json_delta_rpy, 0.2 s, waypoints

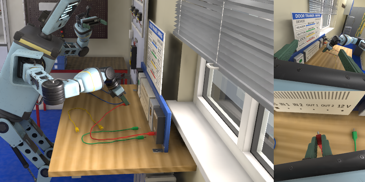R 558 -311 103, 53 17 -83, 32 -95 1, 13. L 403 139 444, 48 -87 -7, -87 -47 -15, 110. Base. Camera 422 -1914 764, 11 93 -35, 99 -11 4

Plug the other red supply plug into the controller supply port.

{"right": {"position": {"x": 4.6, "y": -29.3, "z": -1.4}, "rotation": {"roll": 0.0, "pitch": -0.3, "yaw": -9.0}, "grip": 0.00}, "base": {"forward": 0.2, "left": 0.0, "turn_left": 0.0}}
